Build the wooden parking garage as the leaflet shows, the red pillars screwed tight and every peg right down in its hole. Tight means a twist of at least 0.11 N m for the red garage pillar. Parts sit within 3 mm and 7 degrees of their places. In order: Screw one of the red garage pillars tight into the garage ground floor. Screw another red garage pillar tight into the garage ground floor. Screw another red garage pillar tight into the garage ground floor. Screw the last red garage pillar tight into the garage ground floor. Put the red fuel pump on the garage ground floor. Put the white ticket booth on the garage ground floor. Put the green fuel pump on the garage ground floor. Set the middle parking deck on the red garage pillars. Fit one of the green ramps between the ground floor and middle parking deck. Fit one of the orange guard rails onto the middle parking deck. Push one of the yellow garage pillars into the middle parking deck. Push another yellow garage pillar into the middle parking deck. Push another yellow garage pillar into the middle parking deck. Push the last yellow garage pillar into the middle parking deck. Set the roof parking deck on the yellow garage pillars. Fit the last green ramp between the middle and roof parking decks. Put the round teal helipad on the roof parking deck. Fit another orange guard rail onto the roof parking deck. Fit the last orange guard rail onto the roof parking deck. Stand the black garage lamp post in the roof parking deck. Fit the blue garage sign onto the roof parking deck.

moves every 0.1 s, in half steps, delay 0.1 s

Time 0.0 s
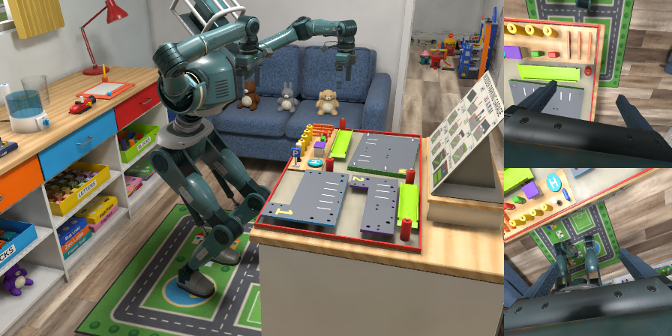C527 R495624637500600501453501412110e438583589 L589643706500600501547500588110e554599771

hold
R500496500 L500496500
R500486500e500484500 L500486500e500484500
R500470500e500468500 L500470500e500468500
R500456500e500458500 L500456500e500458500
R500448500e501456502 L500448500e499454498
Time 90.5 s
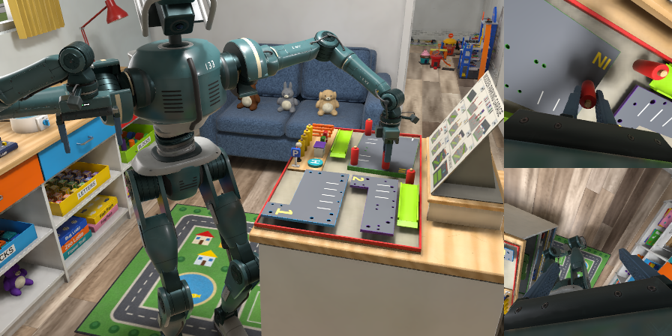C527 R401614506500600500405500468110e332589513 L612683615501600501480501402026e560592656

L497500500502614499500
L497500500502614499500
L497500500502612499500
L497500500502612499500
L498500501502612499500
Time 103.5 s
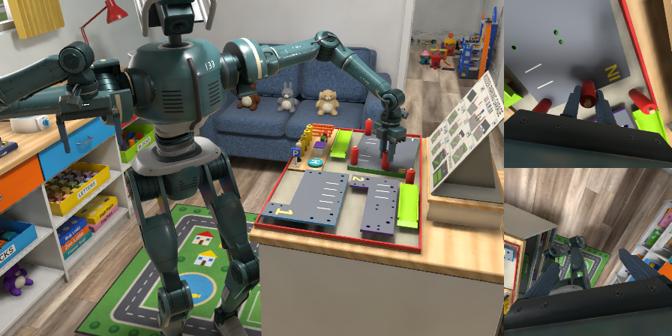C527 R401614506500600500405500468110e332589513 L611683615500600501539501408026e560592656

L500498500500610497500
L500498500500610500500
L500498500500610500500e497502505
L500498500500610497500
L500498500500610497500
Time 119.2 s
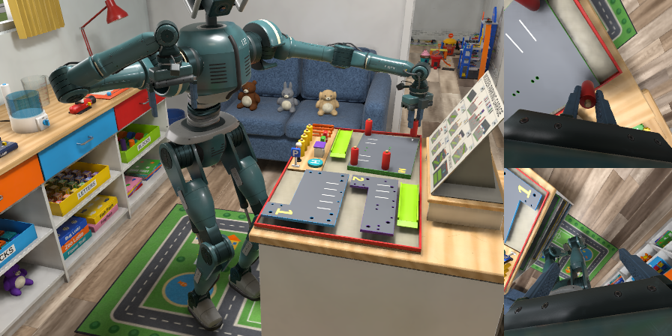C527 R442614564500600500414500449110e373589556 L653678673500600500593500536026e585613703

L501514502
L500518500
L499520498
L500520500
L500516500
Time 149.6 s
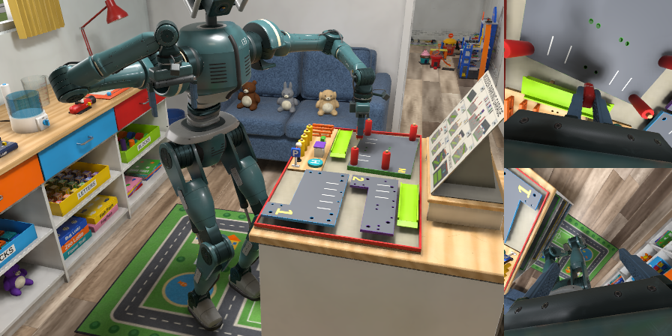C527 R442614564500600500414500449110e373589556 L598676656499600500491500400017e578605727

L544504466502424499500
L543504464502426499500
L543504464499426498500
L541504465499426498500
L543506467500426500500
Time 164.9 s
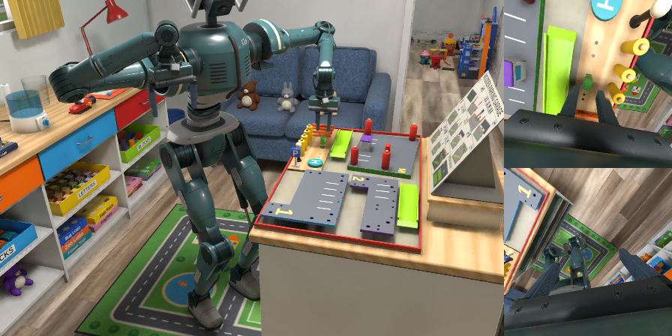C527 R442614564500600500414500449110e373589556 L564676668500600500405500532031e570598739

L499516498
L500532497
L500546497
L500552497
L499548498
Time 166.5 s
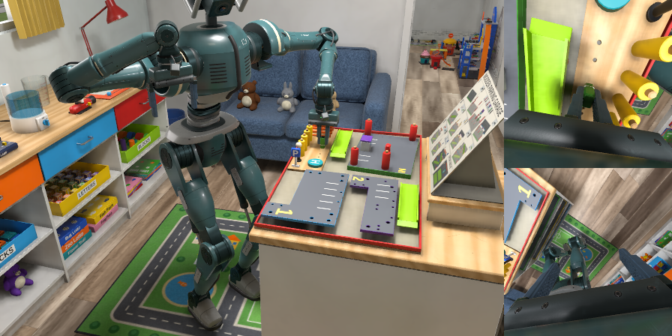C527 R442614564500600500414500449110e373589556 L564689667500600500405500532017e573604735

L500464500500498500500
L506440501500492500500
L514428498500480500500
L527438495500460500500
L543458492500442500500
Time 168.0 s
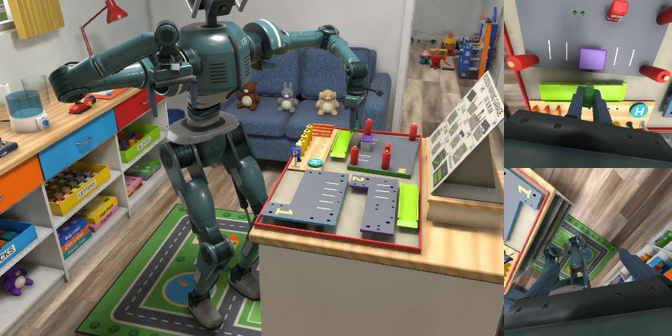C527 R442614564500600500414500449110e373589556 L595671661500600500462500408017e575601733

L553498492500426500500
L552496490500426500500
L552496490500426500500
L552496490500426500500
L552496490500426500500
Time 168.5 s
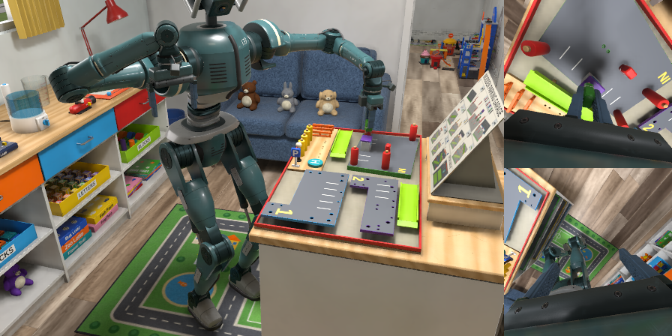C527 R442614564500600500414500449110e373589556 L609670659500600500529500404017e578605727

L552496490500426500500
L552496490500426500500
L552498490500428500500
L549506493502432499500e513506468
L543518492502440499500e510508471
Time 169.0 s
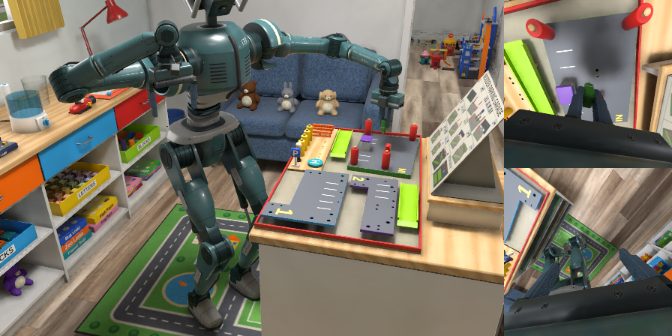C527 R442614564500600500414500449110e373589556 L621669657500600500578500438017e581607721

L530540493499458498500e508512475
L516558497499476498500
L506556501500490500500
L502540499
L500522500
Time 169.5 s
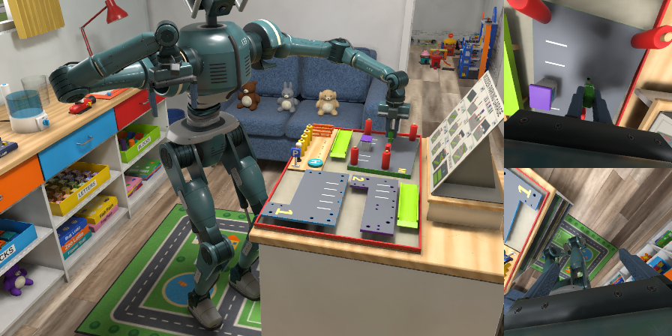C527 R442614564500600500414500449110e373589556 L627682656500600500592500462017e582611714

hold
hold
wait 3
L501504502499498498500
L501508502
L501514502
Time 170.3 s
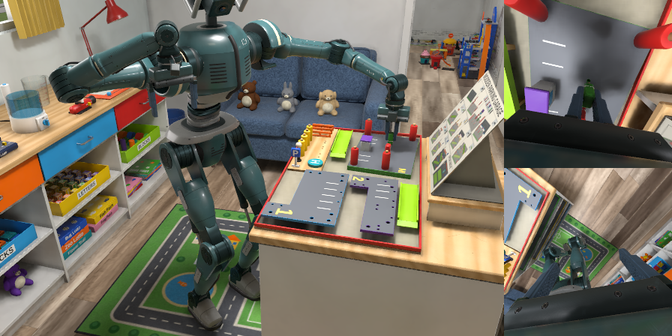C527 R442614564500600500414500449110e373589556 L627683656501600500593499462017e582612715

L501518502
L500522500
L499522498
hold
L502512499
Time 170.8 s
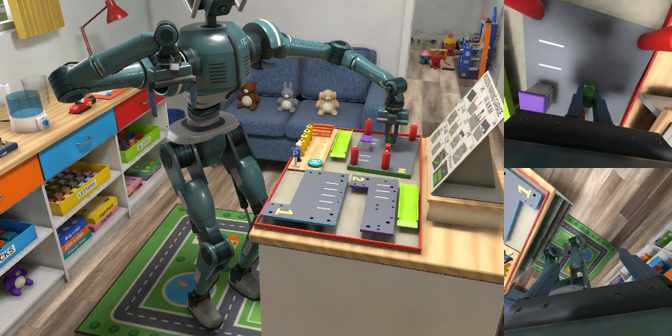C527 R442614565500600500414500449110e373589556 L626687656501600500593499462017e582613714

L503498500
L501498502
hold
L500500500
hold
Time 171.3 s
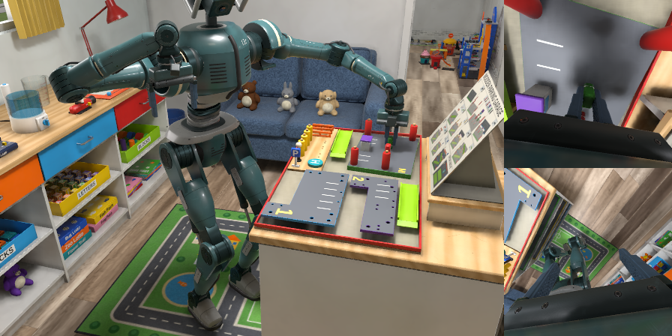C527 R442614564500600500414500449110e373589556 L626688656501600500593499462017e582613714

hold
hold
L500504500
L500506500
L500508500
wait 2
L500502500500500500514
hold
L500488500
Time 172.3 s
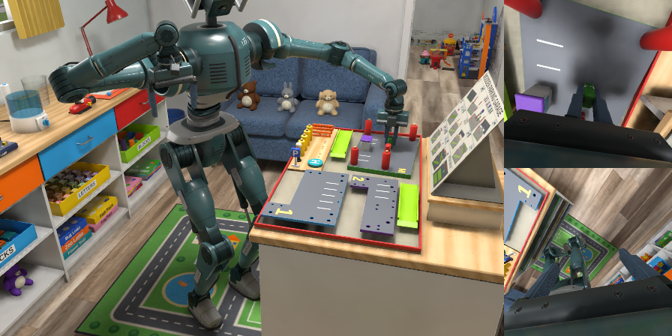C527 R442614564500600500414500449110e373589556 L626688656501600500593500462022e582613714

L500466500
L499440498498502501500
L494426492498510501540
L481430480498528501540
L468446464497550503540
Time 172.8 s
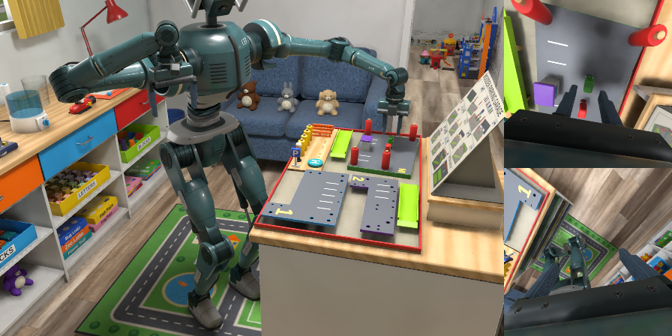C527 R442614564500600500414500449110e373589556 L626675655500600499590499457044e582610716

L460472455497564503534
L455490449495570504500
L452502449497574505500
L452504449497574505500
L450506450498574504500
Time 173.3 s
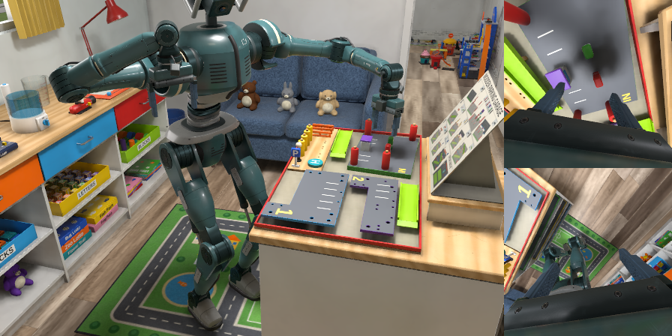C527 R442614564500600500414500449110e373589556 L613670641494600497544500410083e584610710

L452504452499574506500
L452504452499574506500
L453504453499572506500
L453504453499572506500
L455504452502574506500e505502446
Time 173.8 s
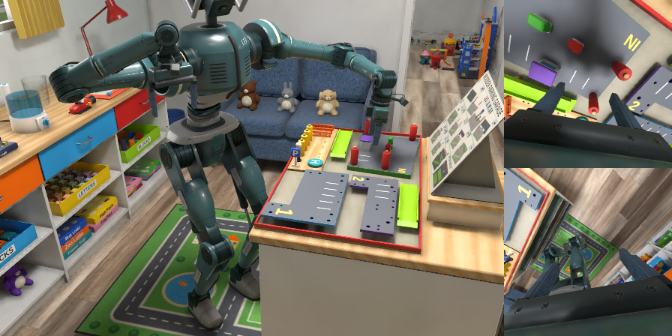C527 R442614564500600500414500449110e373589556 L602671630489599502484500401083e585613702

L455504452504574505500
L455504452504572505500
L453504453504572505500
L456504453504574505500
L456504453505574503500
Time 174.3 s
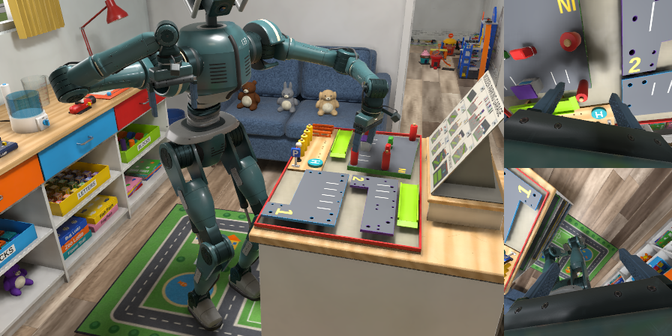C527 R442614564500600500414500449110e373589556 L589672617489599513426500433083e585614686

L457504452504572502500
L457502452504572502500
L457504452506574501500
L459504454506574501500
L459504451506572501500
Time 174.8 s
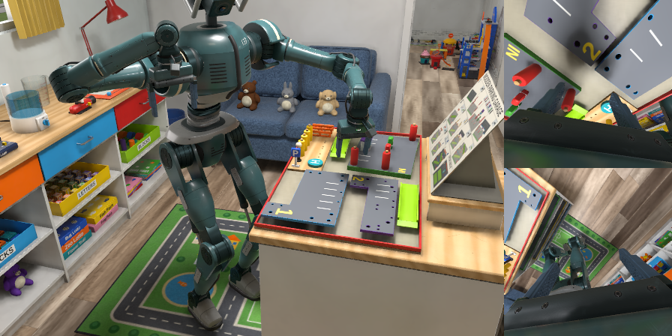C527 R442614564500600500414500449110e373589556 L578673605499598522400501495083e582614669

L459504451506572498500
L459504451506574498500
L459502448505574496500
L459504448505574496500
L459504448505572496500
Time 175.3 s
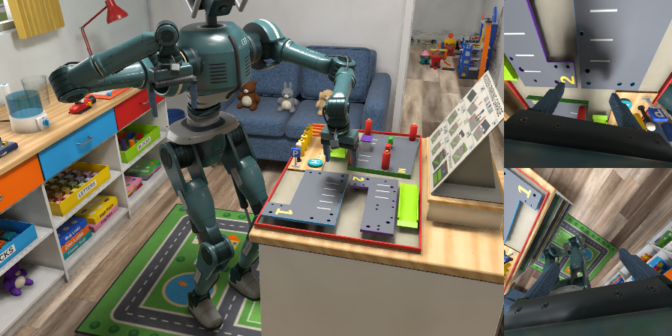C527 R442614564500600500414500449110e373589556 L567674591517596522419501558083e576613653

L458502447503572495500
L458502447502574496500
L458504447502572496500
L465504451502564496500
L468504459501556494500
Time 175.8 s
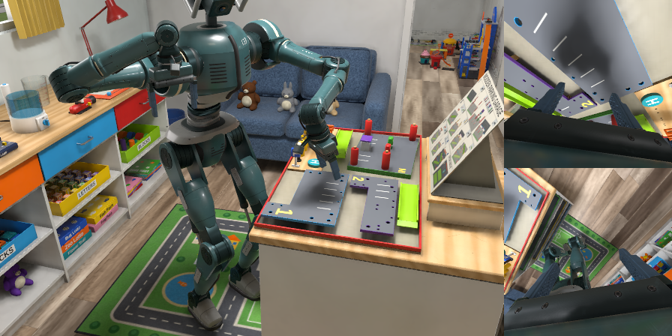C527 R442614564500600500414500449110e373589556 L556675577531595509472500596083e569611641

L476502468500542497500
L482500479499526498500
L494500490499512498500
L497500497
hold
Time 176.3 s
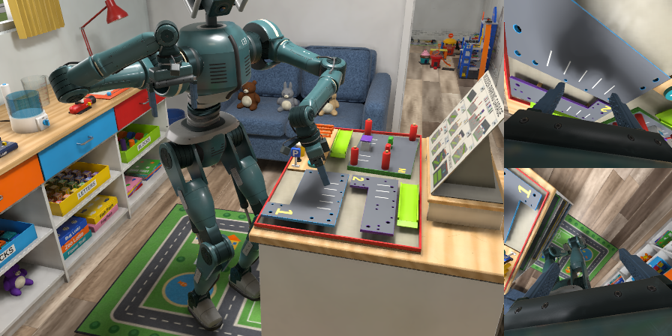C527 R442614564500600500414500449110e373589556 L552675571535594499500501600083e565609637

hold
B500500499
B500500490
B500500474
B500500456
B500500443
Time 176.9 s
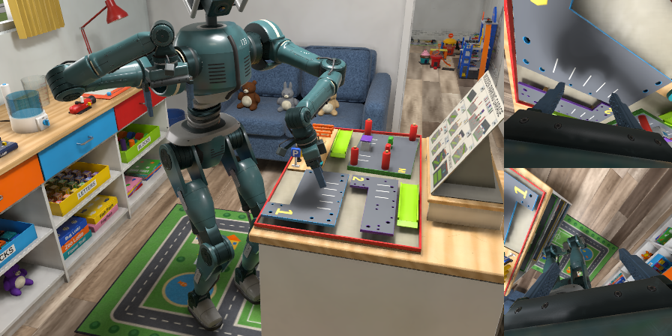C527 R437614565500600500412500453110e370589559 L547675566535594498504501600083e564609634

B500501436
B500501435
B500500439
B500500451
B500500466
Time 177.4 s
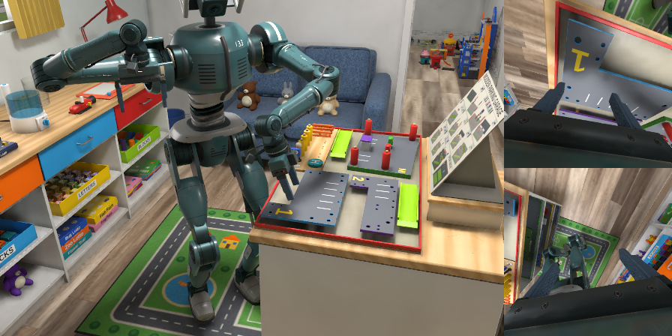C527 R415614574500600500403500475110e347589585 L522675548533594490528501596083e554609608

B500500485
hold
hold
L501508502 B500500499
L501516502501500502500
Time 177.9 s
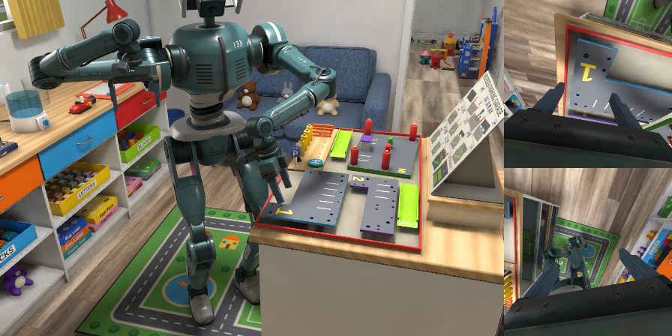C527 R413614575500600500402500478110e345589588 L519675547533594489531501595083e553609605

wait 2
L500500500
hold
L500502500
L494514502
L490528503
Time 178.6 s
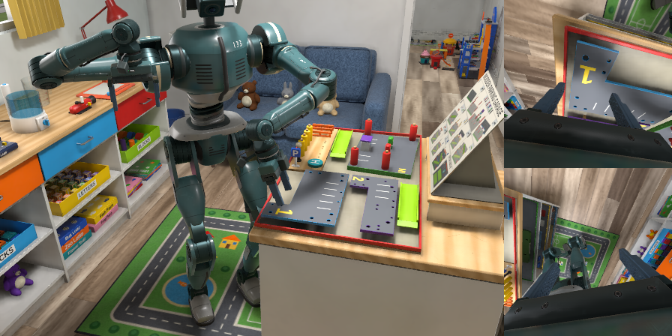C527 R412614575500600500402500478110e345589589 L519677547532594489531500595083e552610605

L488542505502500499500
L490550503
L494554502
L499548498
L504534499
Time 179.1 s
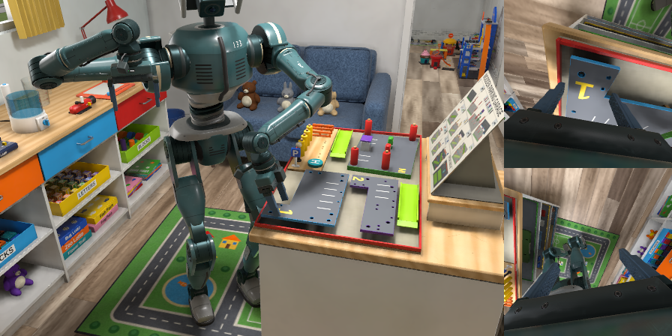C527 R412614575500600500402500478110e345589589 L516690547533594490531499595083e548617605

L509520498
L510512497
L512510495
hold
hold
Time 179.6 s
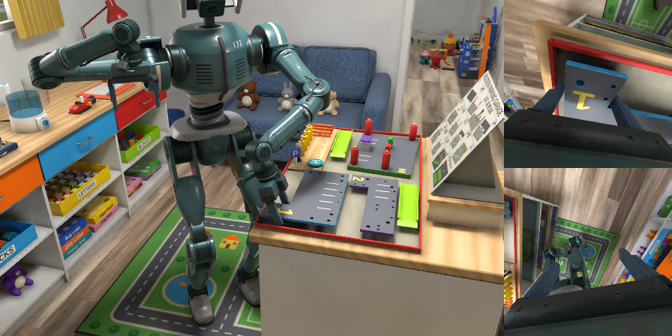C527 R412614575500600500402500478110e345589589 L518694547533594490531500595083e548619605

hold
L500500500500502500460
L502500499500500500460
L502500499500500500460
L500498500500500500460
L498498501500500500490
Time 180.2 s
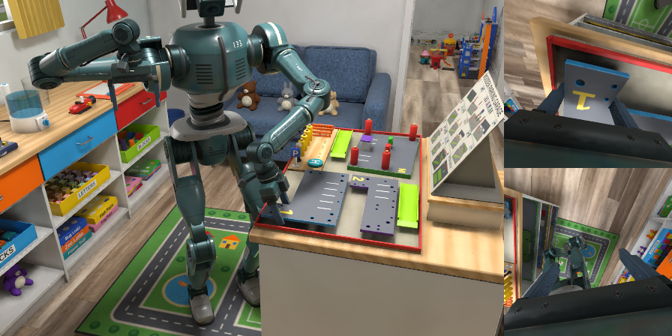C527 R412614575500600500402500478110e345589589 L519695547533594490531500595074e548619606

L500498500500500500490
L500500500500500500490
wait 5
L500486500
L500474500
L501458502
L500452503
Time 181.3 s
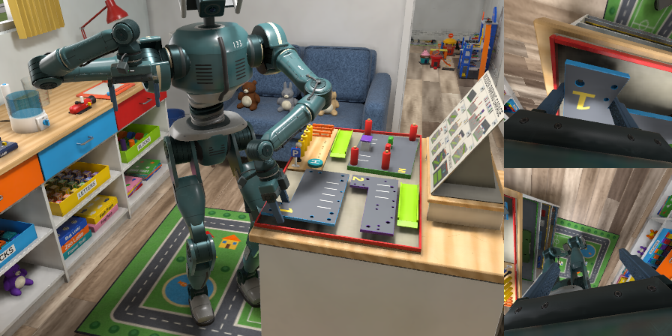C527 R413614575500600500402500478110e345589589 L519692546532594489531501595075e549618606

L500456500
L500468500
L500482500
hold
L501500502502500496500
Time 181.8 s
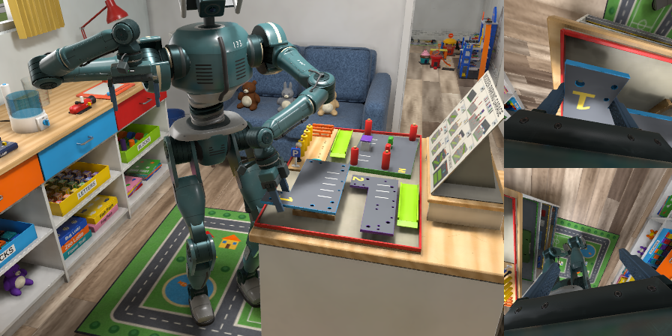C527 R413614575500600500402500478110e345589589 L519683546532594489531501595074e551613605

hold
L500496500
L501480502503500497500
L505464503503496497500
L525454511502486499500
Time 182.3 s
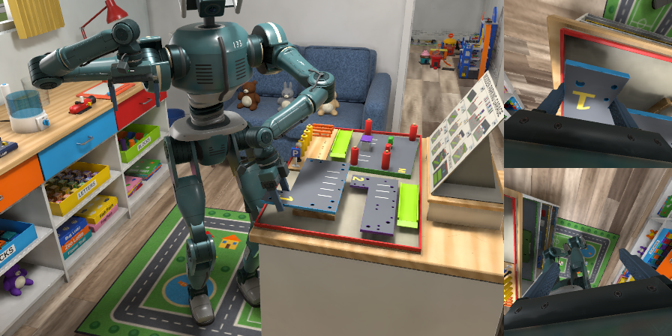C527 R413614575500600500402500478110e345589589 L519682547533594489531500595074e551612605

L549454519500474497500
L573468528502462499500
L586482535503454497500
L593490537503448497500
L595492538502448496500
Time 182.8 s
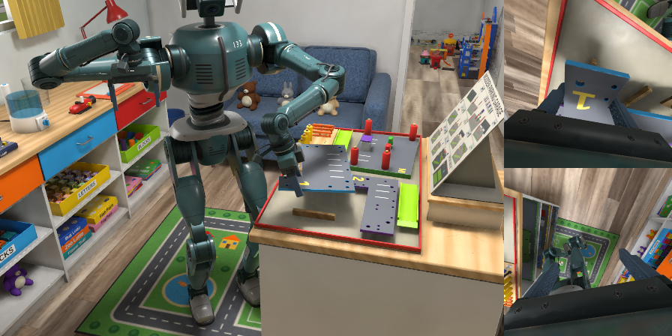C527 R413614575500600500402500478110e345589589 L535673553534594500499500600074e564608612

L593496542503450497500
L591496546503450497500
L589496551502450499500
L587496555503450497500
L587496557503450497500
